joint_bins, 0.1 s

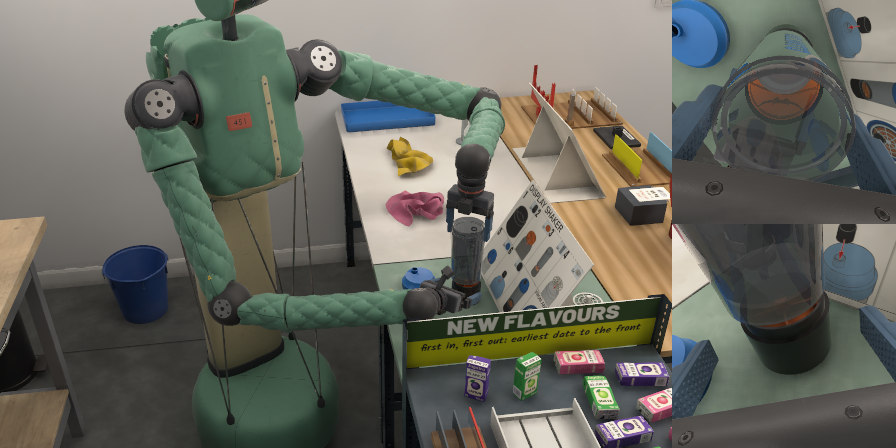R joints 30 1 -49 80 -93 68 -71, 640 331 859, -33 88 -34, 94 35 0, 110. L joints 41 64 -46 122 -107 99 166, 621 374 1019, 0 0 -100, 89 45 0, 91. Torso joints 795. Base. Camera 1849 -757 2074, -73 43 -53, 53 85 -4

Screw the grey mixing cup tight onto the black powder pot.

128 125 126 124 127 126 126 255 128 128 128 128 128 128 128 196 128 128 128 128
